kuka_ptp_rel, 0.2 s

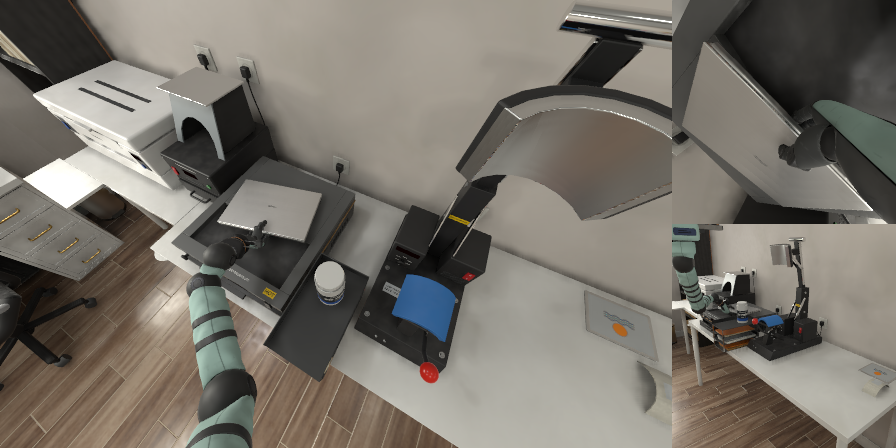R joints -57 30 67 43 -46 168, 519 467 189, 92 37 -7, -3 -10 -99, 15, tips 16 55 120, 24 86 125, 5 85 125, -14 83 122, -37 89 109. Torso joints 320. Base. Head 29 57. Camera 260 33 852, 47 26 -84, 48 -88 0

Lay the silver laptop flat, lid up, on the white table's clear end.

PTP_REL {A1 0.34, A2 0.49, A3 0.72, A4 0.32, A5 -1.79, A6 -1.02}
GRIP(0.0)
